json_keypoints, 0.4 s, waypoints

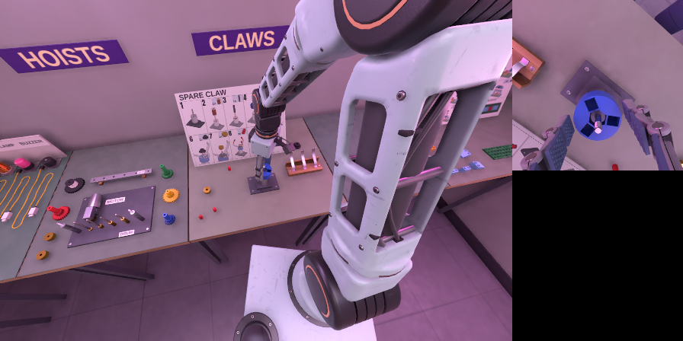R 382 158 965, 0 1 -100, -95 30 0, 68. Camera -9 143 1520, 56 6 -83, 11 -99 0
{"arm": {"points": [381.7, 156.9, 1085.0, 424.0, 144.3, 965.1, 340.4, 171.0, 964.9]}}

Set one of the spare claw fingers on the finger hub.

{"arm": {"points": [399.7, 140.3, 1149.0, 420.7, 126.6, 1029.1, 378.6, 153.2, 1029.0]}}
